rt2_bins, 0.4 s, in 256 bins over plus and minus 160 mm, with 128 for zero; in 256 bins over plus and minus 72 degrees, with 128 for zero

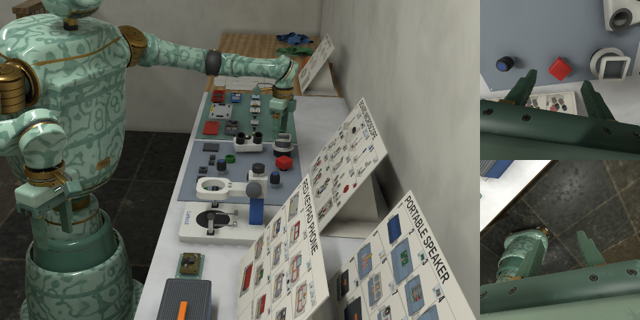R 436 -464 238, 0 0 -100, 0 -100 0, 53. L 528 439 139, 0 -1 -100, -6 100 -1, 71. Base. Camera 1117 -1066 826, -39 81 -44, 89 45 3

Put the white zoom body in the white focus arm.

0 128 128 128 128 128 128 131 111 196 105 128 128 151 90 128 128 128
